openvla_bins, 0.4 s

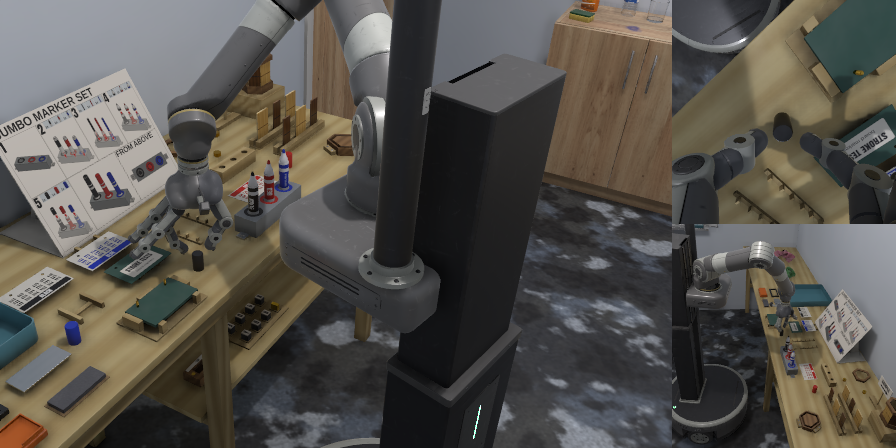R -293 39 1471, -7 84 53, -94 12 -31, 33, tips 0 -29 176, 30 125 157, 0 27 178, -30 123 159. Camera 1717, 4 -84 -55

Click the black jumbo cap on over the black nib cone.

128 144 140 129 128 129 37 128 132 128 128 128 128 128 124 128 128 128 128
